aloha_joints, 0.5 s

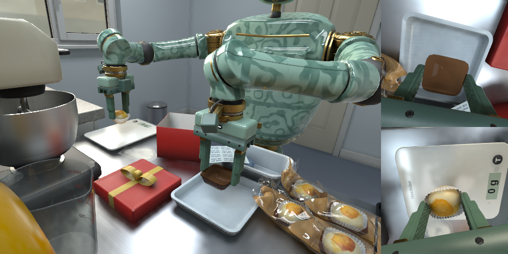R joints 89 48 -70 89 -143 123 -104, 567 -301 90, 1 0 -100, -98 -18 0, 50. L joints 93 19 -77 68 -142 117 8, 621 121 74, 2 0 -100, 0 -100 0, 63. Torso joints 228. Camera 972 316 327, -73 -57 -37, -63 78 3
[1.625, 0.324, -1.337, 1.184, -2.486, 2.041, 0.146, 0.57, 1.549, 0.841, -1.223, 1.559, -2.487, 2.140, -1.822, 0.45, 0.228]

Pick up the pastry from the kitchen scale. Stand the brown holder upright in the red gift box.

[1.755, 0.244, -1.333, 1.312, -2.462, 2.209, 0.402, 0.56, 1.727, 0.840, -1.292, 1.535, -2.437, 2.247, -2.014, 0.45, 0.228]
